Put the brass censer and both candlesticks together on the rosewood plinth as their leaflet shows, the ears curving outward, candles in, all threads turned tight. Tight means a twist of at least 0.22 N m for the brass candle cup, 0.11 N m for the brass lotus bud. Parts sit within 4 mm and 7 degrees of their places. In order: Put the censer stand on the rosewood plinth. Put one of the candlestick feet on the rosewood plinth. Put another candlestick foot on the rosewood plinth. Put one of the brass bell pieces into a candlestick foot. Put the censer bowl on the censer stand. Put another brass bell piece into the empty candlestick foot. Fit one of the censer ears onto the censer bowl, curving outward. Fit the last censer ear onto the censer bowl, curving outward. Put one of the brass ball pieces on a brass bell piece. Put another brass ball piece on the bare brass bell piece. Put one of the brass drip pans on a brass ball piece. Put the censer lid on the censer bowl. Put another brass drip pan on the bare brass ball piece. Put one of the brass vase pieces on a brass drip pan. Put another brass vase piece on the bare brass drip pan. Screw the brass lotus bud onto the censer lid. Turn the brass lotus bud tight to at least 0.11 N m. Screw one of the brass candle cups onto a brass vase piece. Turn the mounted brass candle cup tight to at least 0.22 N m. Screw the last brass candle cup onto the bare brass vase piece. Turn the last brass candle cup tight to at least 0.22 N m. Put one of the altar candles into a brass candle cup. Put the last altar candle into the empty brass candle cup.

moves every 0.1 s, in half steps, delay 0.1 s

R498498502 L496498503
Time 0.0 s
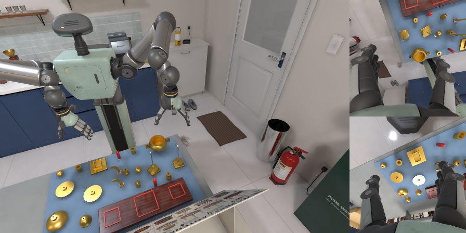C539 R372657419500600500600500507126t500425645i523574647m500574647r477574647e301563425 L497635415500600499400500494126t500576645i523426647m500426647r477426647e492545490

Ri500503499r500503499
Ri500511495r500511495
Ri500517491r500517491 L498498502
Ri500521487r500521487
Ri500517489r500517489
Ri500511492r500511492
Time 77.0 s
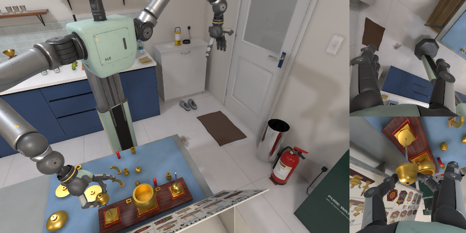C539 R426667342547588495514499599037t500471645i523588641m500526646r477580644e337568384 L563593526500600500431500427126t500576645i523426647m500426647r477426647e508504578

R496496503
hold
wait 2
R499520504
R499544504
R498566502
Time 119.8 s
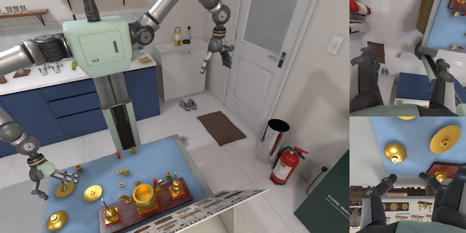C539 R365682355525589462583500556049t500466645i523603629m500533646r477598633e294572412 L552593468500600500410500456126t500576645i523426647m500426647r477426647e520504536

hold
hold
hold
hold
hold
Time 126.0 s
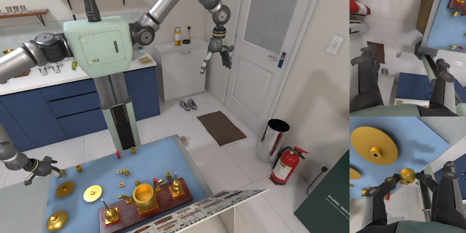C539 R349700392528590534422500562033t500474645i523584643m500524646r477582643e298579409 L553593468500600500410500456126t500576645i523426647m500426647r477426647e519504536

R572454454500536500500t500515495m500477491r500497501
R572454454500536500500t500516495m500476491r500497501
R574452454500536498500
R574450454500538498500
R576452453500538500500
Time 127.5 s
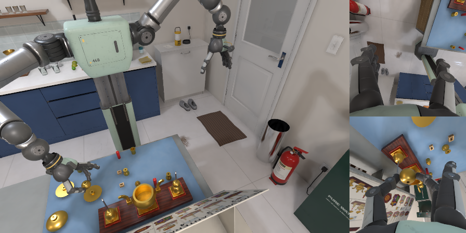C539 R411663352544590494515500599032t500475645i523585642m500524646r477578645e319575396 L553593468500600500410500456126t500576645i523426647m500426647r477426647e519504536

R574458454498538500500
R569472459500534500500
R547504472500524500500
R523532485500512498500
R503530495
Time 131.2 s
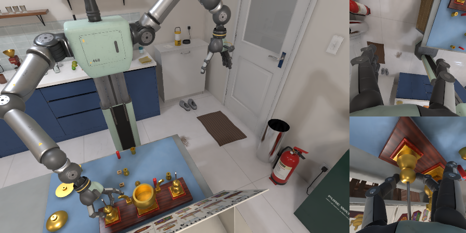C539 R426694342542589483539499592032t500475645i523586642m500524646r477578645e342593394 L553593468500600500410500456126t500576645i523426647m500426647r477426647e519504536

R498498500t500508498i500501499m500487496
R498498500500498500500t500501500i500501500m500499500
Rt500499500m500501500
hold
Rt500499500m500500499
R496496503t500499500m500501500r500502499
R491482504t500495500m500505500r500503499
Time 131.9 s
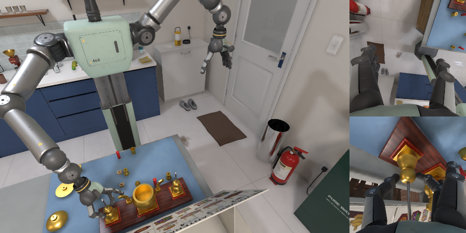C539 R426694342542589483539499592036t500472645i523586642m500526646r477578645e342593394 L553593468500600499410500456126t500576645i523426647m500426647r477426647e519504536

R485468507t500493500i500509494m500506500r500512494
R480460510t500494500i500511492r500514492
R476464513500498500500t500497500m500502500r500514492
R459482519500490500500i500505496r500513491
R437504530500482502500i500504496r500510492
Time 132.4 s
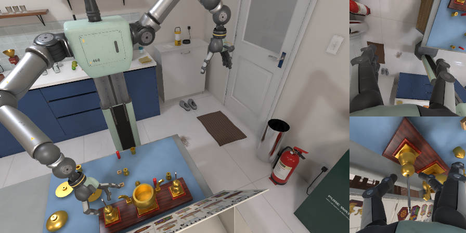C539 R421686344543589483537499593048t500467645i523595636m500532646r477594636e333588394 L553593468500600499410500456126t500576645i523426647m500426647r477426647e519504536

R418516540502476502500
R413520545502472502500i500504497r500504497
R409520545500472502500
R409522545501472504500i500504497
R409522545501472504500i500504497e455486518
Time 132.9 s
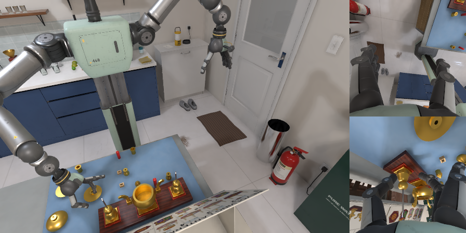C539 R399691355543590494515500599048t500467645i523597634m500532646r477601630e315586400 L553593468500600499410500456126t500576645i523426647m500426647r477426647e519504536

R415520544500472502500i500504496
R411520545498472502500
R412522547499472504500i500504496
R411520545499472504500i500504496
R411520545500472502500i500504496
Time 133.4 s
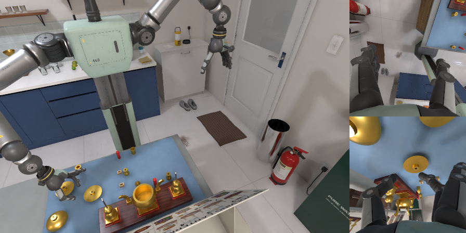C539 R378696365541591503491501600048t500467645i523598633m500532646r477603629e305583405 L553593468500600500410500456126t500576645i523426647m500426647r477426647e519504536

R413520545500472502500
R417520544499472504500
R432516537498478502500
R447512529500484502500i500504496
R471506516500490502500
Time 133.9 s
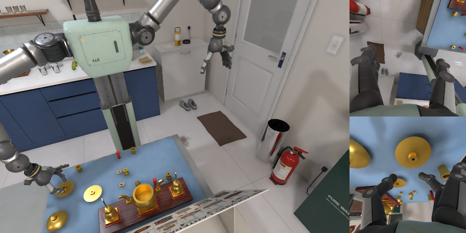C539 R354702377536592512466501594048t500467645i523598633m500532646r477603629e295581412 L553593468500600500410500456126t500576645i523426647m500426647r477426647e519504536

hold
hold
Ri500504496
hold
hold
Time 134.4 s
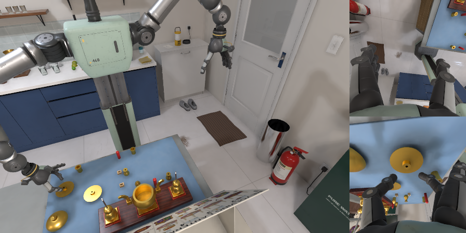C539 R352703378535593514463500593048t500467645i523597634m500532646r477603629e295581412 L553593468500600500410500456126t500576645i523426647m500426647r477426647e519504536

R500498502
hold
Ri500504496
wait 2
R500520500t500503500i500505495m500497500
R502540500t500505500m500495500
R502542502
R500530502t500505500m500495500
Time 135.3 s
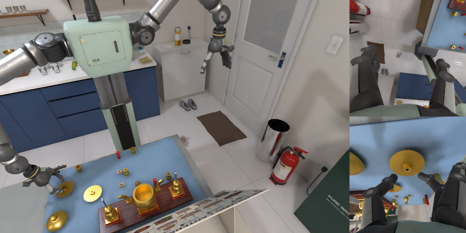C539 R352707378535593514463500593044t500468645i523597634m500530646r477603629e298584411 L553593468500600499410500456126t500576645i523426647m500426647r477426647e519504536

R498516502i500505496m500496499r500499501
Rt500508498i500503498m500488497r500496504
Rt500501500i500505496m500500501r500500499
Rt500505499i500502498m500494499r500499501
Rt500499501i500502498m500503502r500502498
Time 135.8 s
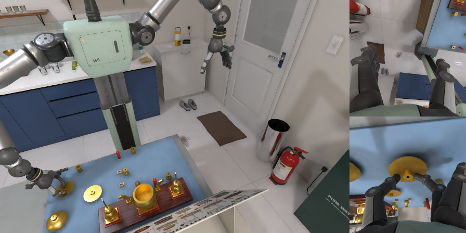C539 R352712378535593514463500593028t500475644i523600631m500520645r477600631e300586410 L553593468500600500410500456126t500576645i523426647m500426647r477426647e519504536

Rt500502501m500498501
R498500502500502500500t500503501m500497501
Rt500504500
R497502505t500505500m500495500
Rt500505500m500499500
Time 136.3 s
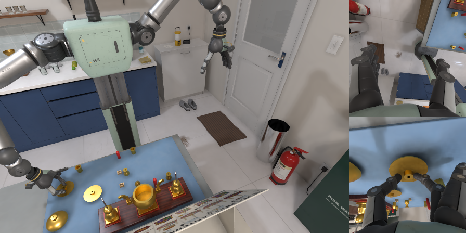C539 R352712378535593513464501593024t500478645i523600632m500520647r477602629e299586410 L553593468500600499410500456126t500576645i523426647m500426647r477426647e519504536

Rt500505500
R498502502500502500500t500505500m500501500
Rt500505500e505498495
R498502502t500502500
Rt500505498i500502498m500488496r500499501
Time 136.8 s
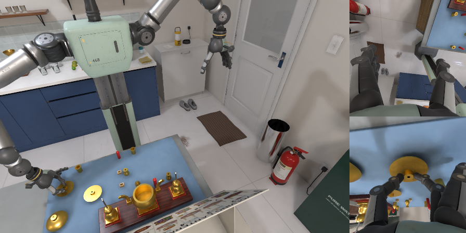C539 R352712378536593513465501594020t500483645i523600632m500521647r477602629e299585410 L553593468500600500410500456126t500576645i523426647m500426647r477426647e519504536

Rt500512494i500499501m500476490r500495504
Rt500519491i500496503m500466484r500494505
Ri500494505m500468484r500494505
R500500500500502500500i500493505r500494505
Ri500493505m500469485r500493505
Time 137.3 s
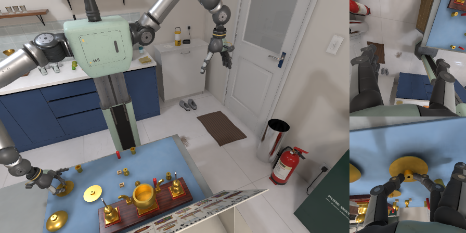C539 R352712378536593513465501594016t500485644i523595635m500518646r477596634e299585410 L553593468500600500410500456126t500576645i523426647m500426647r477426647e519504536

Ri500494504r500493505
Ri500494504r500493504
Ri500495503r500493504
R500498502r500493504
R500494502i500497501r500493504
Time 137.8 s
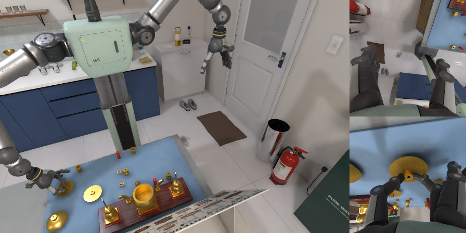C539 R352712378536593513465501594016t500485644i523586641m500518646r477586641e299585410 L553593468500600500410500456126t500576645i523426647m500426647r477426647e519504536

R502482500t500515494i500497502m500474489r500493503
R504464499500502500500t500509497i500496502m500483494
R521454492500508500500t500508497i500496502m500485495r500496502
R545450480500514500500i500499500
R564446472500518500500t500511496i500499500m500481493
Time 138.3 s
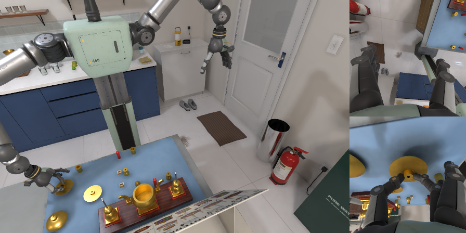C539 R354706377536593512468501595017t500484645i523581644m500518647r477578645e297582411 L553593468500600500410500456126t500576645i523426647m500426647r477426647e519504536

R573444466500520500500t500513495i500498501m500478491
R574442464500522498500t500515493i500497501m500475488
R576440464500522498500t500517492i500497501m500473487r500500499
R573440466500522500500t500519491m500470485
R575440466500522500500
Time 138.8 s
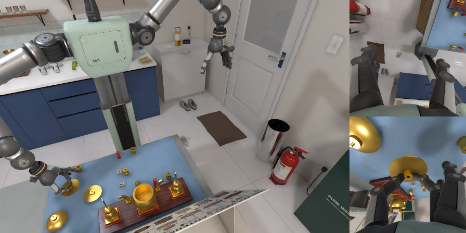C539 R375689367538592504489500599016t500484644i523578645m500518646r477577645e302579406 L553593468500600500410500456126t500576645i523426647m500426647r477426647e519504536

R573442466500522500500r500501500e539486471
R577440466500522500500
R576440464500522500500
R576442464500522500500
R575440466500522500500
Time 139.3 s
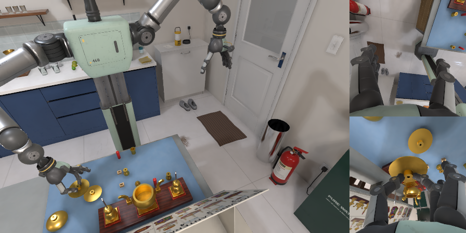C539 R395674357538592496510500600016t500484644i523578645m500517646r477578645e313576399 L553593468500600500410500456126t500576645i523426647m500426647r477426647e519504536

R573440466498522500500
R573440466498522500500
R575440466500522500500
R574448464500522500500
R574456464500522498500e579484477
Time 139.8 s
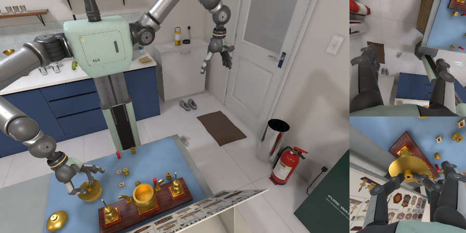C539 R414660348536593489528500596016t500484644i523578645m500517646r477578645e326573393 L553593468500600500410500456126t500576645i523426647m500426647r477426647e519504536

R556484474498516498500
R526522488498508500500
R506532499
R498514500
hold
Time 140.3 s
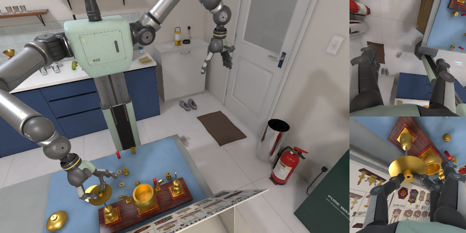C539 R426660342535593485539500592016t500484644i523578645m500517646r477578645e339573390 L554593468500600500410500456126t500576645i523426647m500426647r477426647e519503536

hold
hold
hold
R498506500502500502500
R498514498503500504500
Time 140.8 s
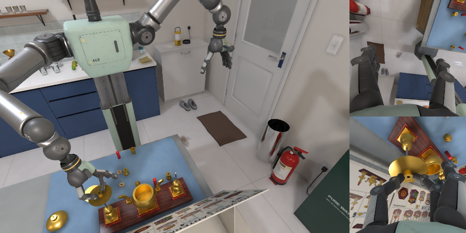C539 R426660342535592485539500592016t500484644i523578645m500517646r477578645e339573391 L553593468500600499410500456126t500576645i523426647m500426647r477426647e519503536

R498516500503500504500
R498512500
R496512501
R496510503
hold
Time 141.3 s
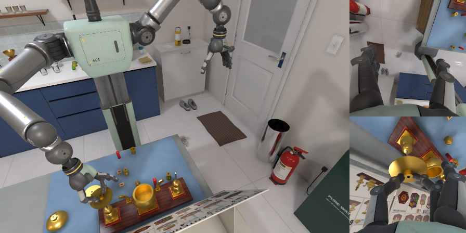C539 R426664342533593487539499592016t500484644i523578645m500517646r477578645e342575390 L553593468500600500410500456126t500576645i523426647m500426647r477426647e519503536

R498500502
hold
hold
R498522502
R498552502
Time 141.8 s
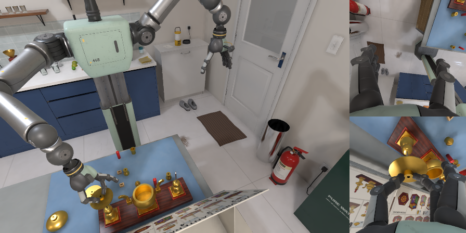C539 R426666342533593486539499592016t500484644i523578645m500517646r477578645e342577390 L553593468500600500410500456126t500576645i523426647m500426647r477426647e519503536

R496570503
R498572500
R498558502
R498534502
R496512503
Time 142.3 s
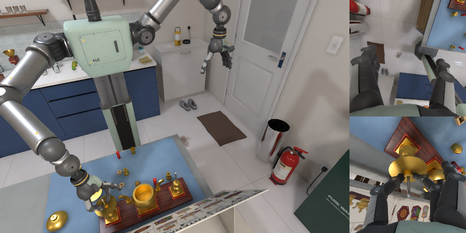C539 R426683342533593487539499592016t500484644i523578645m500517646r477578645e346585392 L553593468500600500410500456126t500576645i523426647m500426647r477426647e519503536

R496502503
hold
hold
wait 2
R498498502t500510496m500484494
Rt500501500m500499500
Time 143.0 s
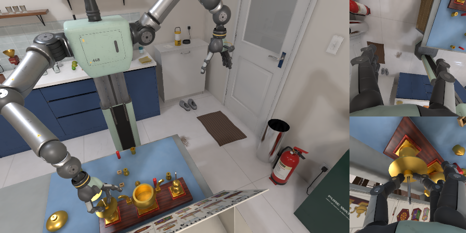C539 R426684342533593486539499592017t500484644i523578645m500518647r477578645e346585392 L553593468500600500410500456126t500576645i523426647m500426647r477426647e519503536

Rt500499500m500501500
R498498502500502500500
Rt500499500
R496496503t500499500m500500499
R493482504t500495500i500502499m500504500r500502499
R485466505t500489500i500512494m500508500r500513493
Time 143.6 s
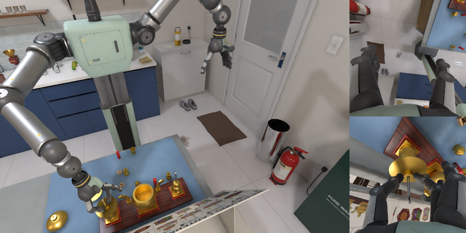C539 R426683342533593486540499592021t500482645i523578645m500520646r477578645e346585392 L553593468500600499410500456126t500576645i523426647m500426647r477426647e519503536

R471452508500504500500t500491500i500514492m500507500r500514492e467470497
R455452511500508500500t500494500i500514492m500503500r500514492
R432478506502518502500i500513491r500513491
R411512502503530505500i500510492m500499500r500511492
R404534500506536507500i500508494r500508494
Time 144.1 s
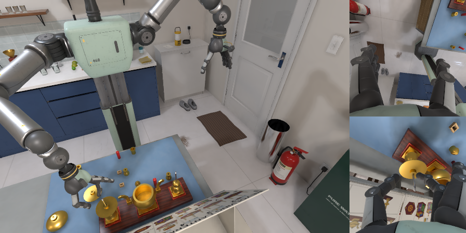C539 R411676343529594483552500585036t500473645i523597633m500526647r477598633e331580393 L553593468500600499410500456126t500576645i523426647m500426647r477426647e519504536

R401540496505536505500i500505496
R403542496503536505500
R402542498503536505500r500501499
R406540499505534505500i500501499r500502498
R403540498505536505500e472506514
